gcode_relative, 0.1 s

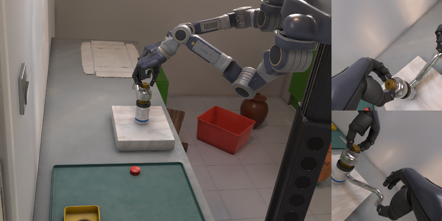R 548 -210 208, 27 21 -94, 74 58 34, 46, tips 15 16 124, 24 77 126, 6 78 126, -10 40 67, -22 40 59. L 533 -38 225, -1 -1 -100, -98 -19 1, 28, tips 15 -25 125, 24 -68 125, 6 -68 125, -10 -40 61, -22 -40 56. Base. Camera 375 1434 884, 4 -89 -46, -99 -11 11

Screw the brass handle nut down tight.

T1 G91 G1 X0.0 Y0.0 Z0.0 A0.0 B0.0 C0.0 S46.0
T2 G91 G1 X0.4 Y-0.4 Z-0.3 A0.0 B0.0 C12.2 S28.3
